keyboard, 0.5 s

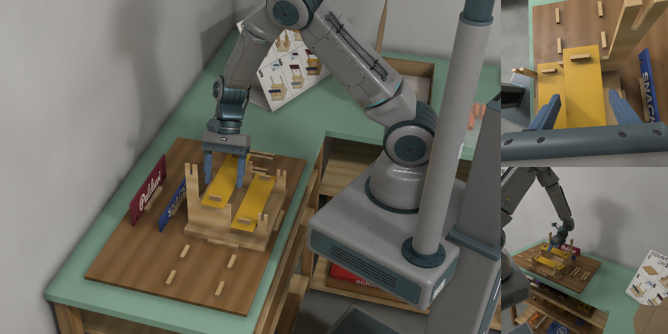R -61 1036 1305, -8 88 -46, -96 7 29, 72. Base. Camera 1170, 0 61 80, 100 -1 0

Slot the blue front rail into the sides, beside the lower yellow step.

> a53 r46 w21 k1 j2 x19
